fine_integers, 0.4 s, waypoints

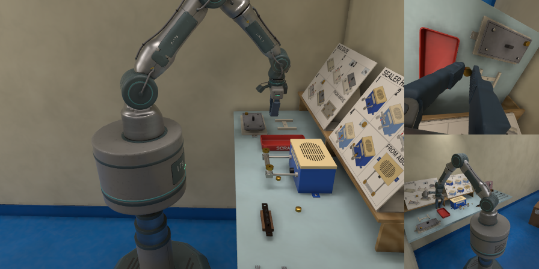R 493 348 133, -5 25 -97, -16 95 25, 16. Base. Camera 527 -956 644, -24 87 -43, 97 25 -5
49252,34790,13300,2533,-30771,-3941,1585,0,0,0

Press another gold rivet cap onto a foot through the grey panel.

44241,48608,10283,2554,-30763,-4049,1004,-1,-19,1
